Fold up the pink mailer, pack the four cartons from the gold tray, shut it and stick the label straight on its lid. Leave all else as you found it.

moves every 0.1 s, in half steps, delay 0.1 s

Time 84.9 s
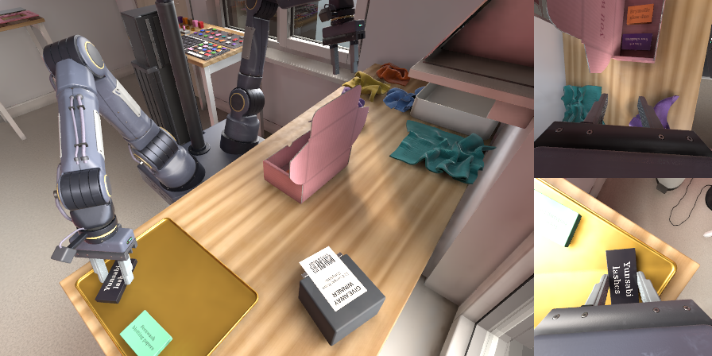C542 R410650330497597475400500508047e389562412 L552594461513592464432534565050e490561534

R502430504
R509406509500498500500
R533410528500494500500
R560432546500488500500
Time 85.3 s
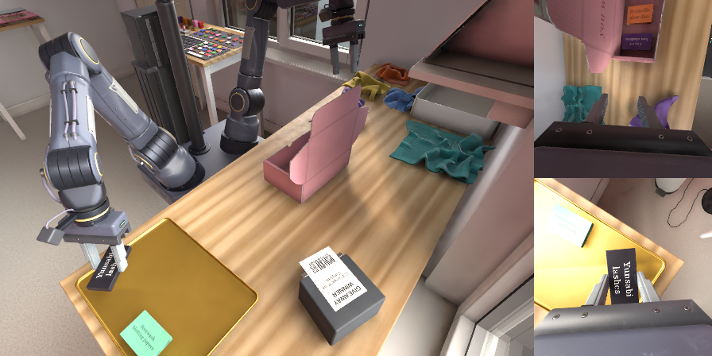C542 R412636331498597474400500507047e385561416 L551594461513592464432534565050e490561534

R582462563500480500500
R589486568500476500500
R591496572500474500500
R593496572500472500500
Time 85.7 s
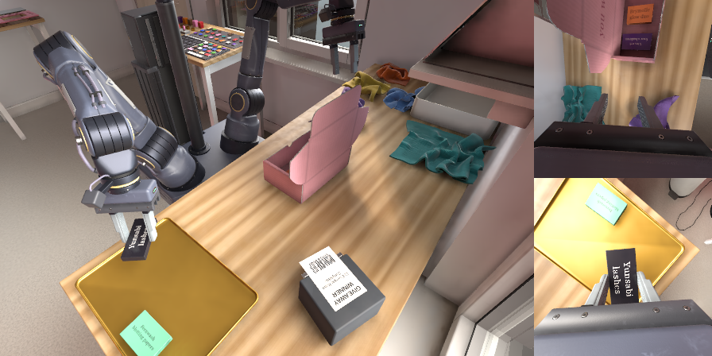C542 R429629343501597474400499492047e380562419 L552594461513593464432534565050e490561534

R591496570500472498500
R591496570500472498500
R593496572502474500500
R593496572502474500500
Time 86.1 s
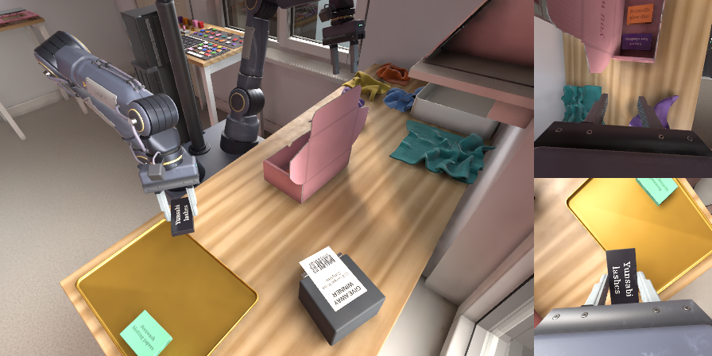C542 R451628360507597475404499471047e382562418 L552594461513592464432534565050e490561534

R591496570500472498500
R591494570500472498500
R593494572500474500500
R591496570500474500500e556492500
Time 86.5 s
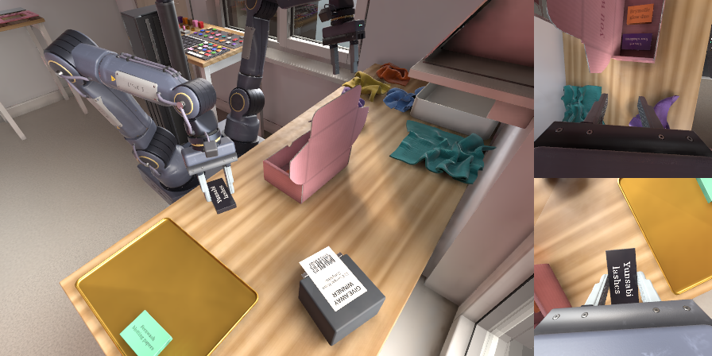C542 R471628375512597477412499453047e391560415 L552594461513592464432534565050e490561534

R589496570500472498500
R591494572500472498500
R587496571500474500500
R586498577500474500500
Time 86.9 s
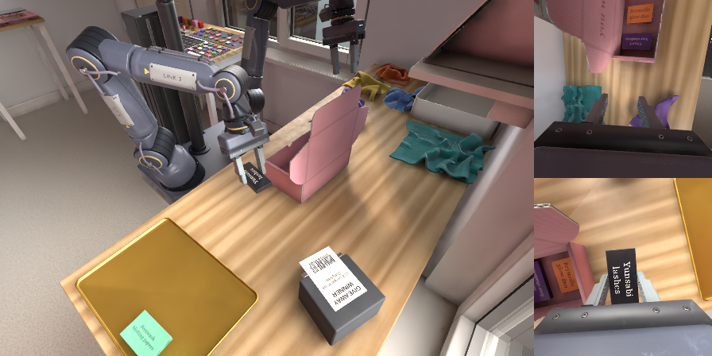C542 R487627387516597479421499438047e400559416 L552594461513592464432534565050e490561534

R586498579500478498500
R584498579500486498500
R580498579
R582498581
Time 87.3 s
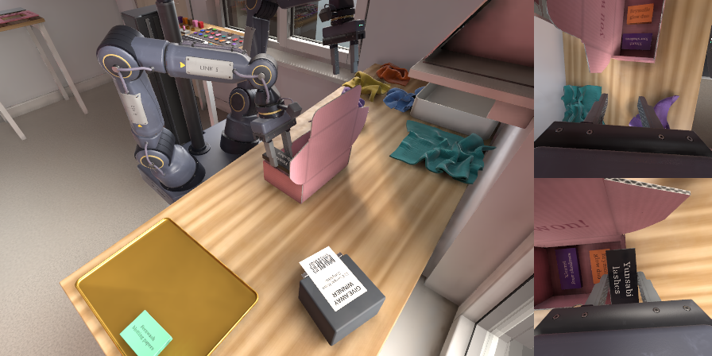C542 R508627406518597482430499428047e419560419 L552594461513592464432534565050e490561534

R582498581
R582502579
R579512571
R568522557
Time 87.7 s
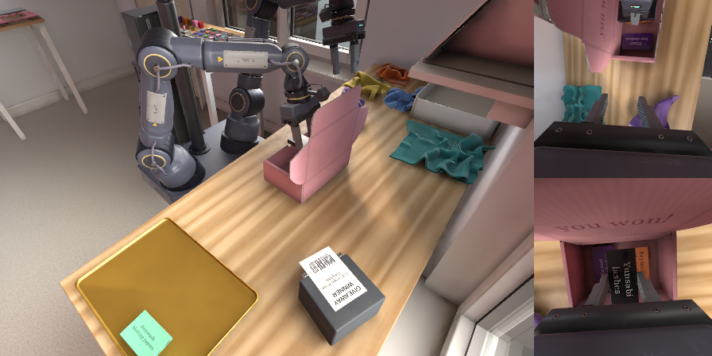C542 R523627421518597481430499428047e433563424 L552594461513592464432534565050e490561534

R543516535
R515506512500498498500
hold
R496498498
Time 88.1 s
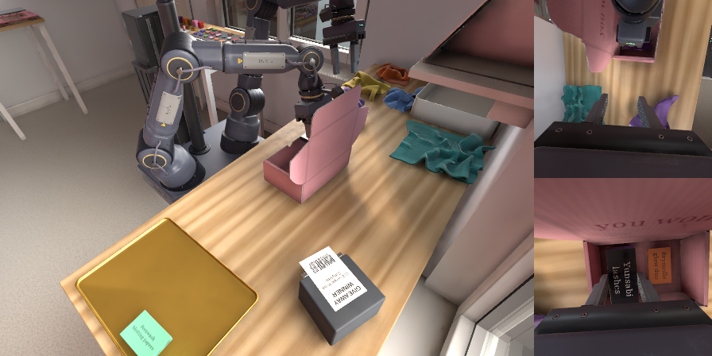C542 R531630427519597482431500428047e443567428 L552594461513592464432534565050e489561534

hold
hold
R496498498
R494498497
hold
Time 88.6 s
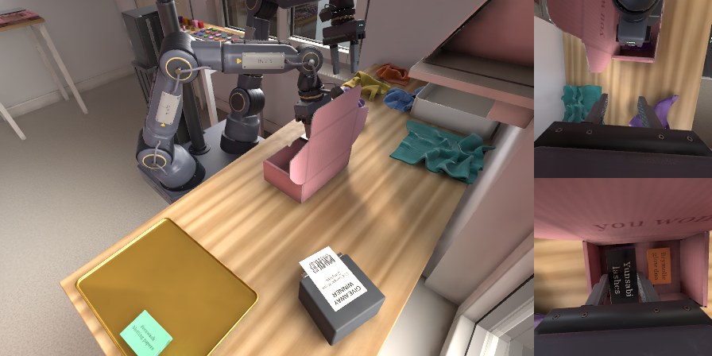C542 R531630426519597482431500428047e442567428 L552594461513592464432534565050e489561534

hold
R498498500
hold
R500514498
R504544496
R505568494502502500500
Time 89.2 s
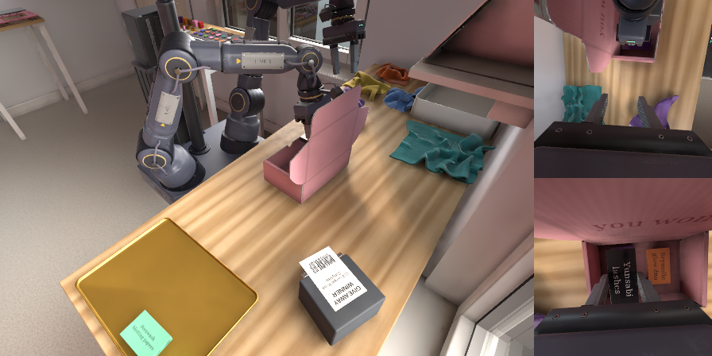C542 R531632426519596482431500428047e443567428 L552594461513592464432534565050e490561534

R502576496
R498562500
R498542502
R498518502500500500512
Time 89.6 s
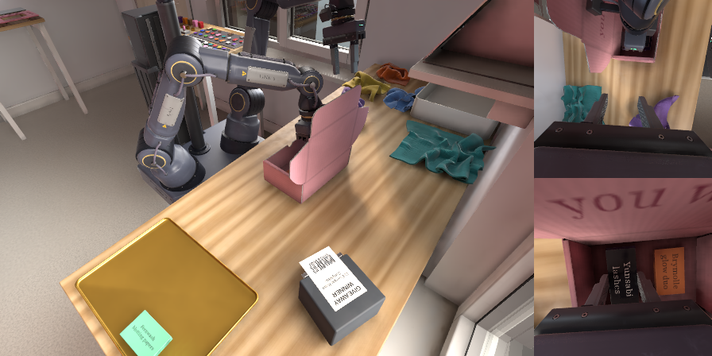C542 R532647426518597482430500428047e446569428 L552594461513592464432534565050e490561534

R498504500
hold
hold
hold
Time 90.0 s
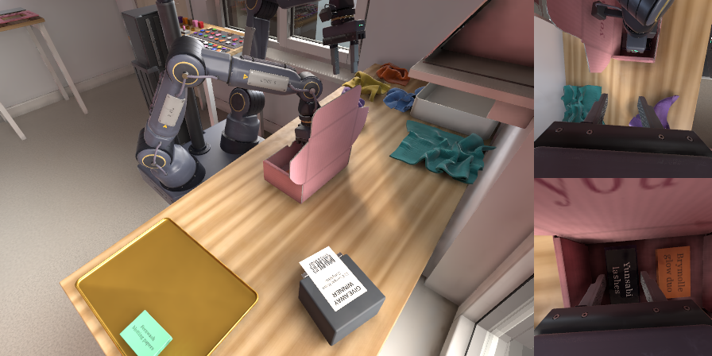C542 R532648426518597482430500428059e446569428 L552594461513592464432534565050e489561534

hold
R498480502
R496456504
R493422505
R488406499
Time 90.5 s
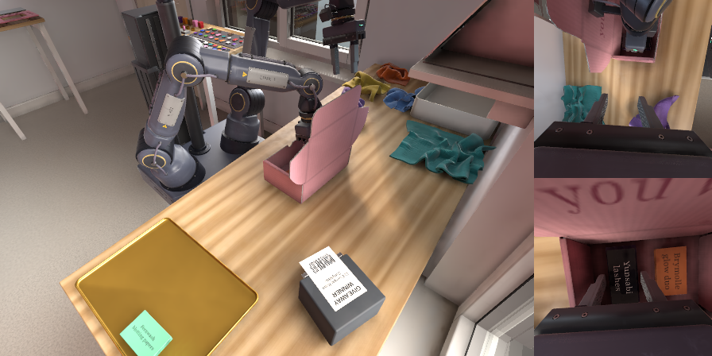C542 R532642426518597482430500428059e444568428 L552594461513592464432534565050e489561534

R461428472
R432468443
R417488427
R417490425
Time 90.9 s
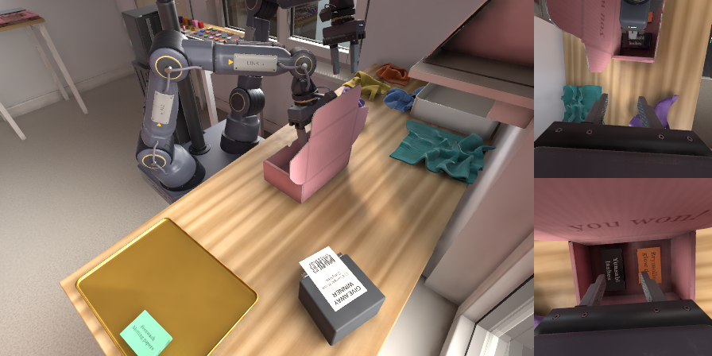C542 R522630418518597482430500428059e431563423 L552594461513592464432534565050e490561534

R419490427
R415492427
R415492427500498500500
R415490425500496500511
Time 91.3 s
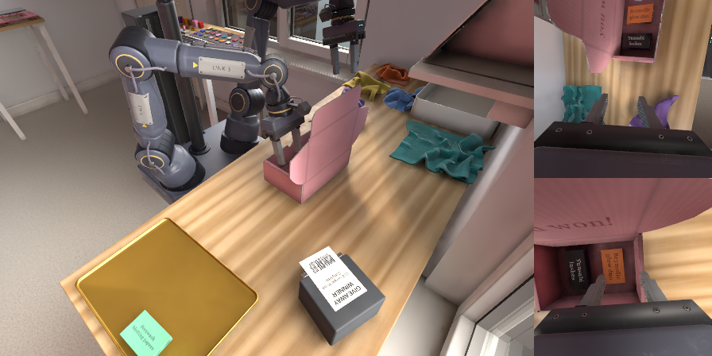C542 R505629403519597483430500428059e414560417 L552594461513592464432534565050e490561534

R417492425
R419494425500498502500
R421496425
R424496424498498500500
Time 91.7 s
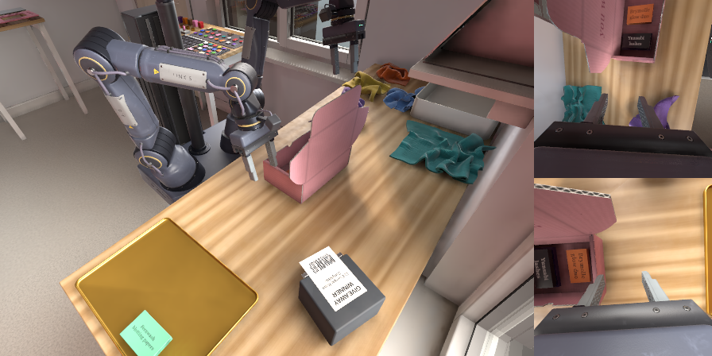C542 R490627389519597483432501427069e403560415 L552594461513592464432534565050e490561534

R426498420498496500500
R429500414
R435502411500498500500
R441502409500498500500
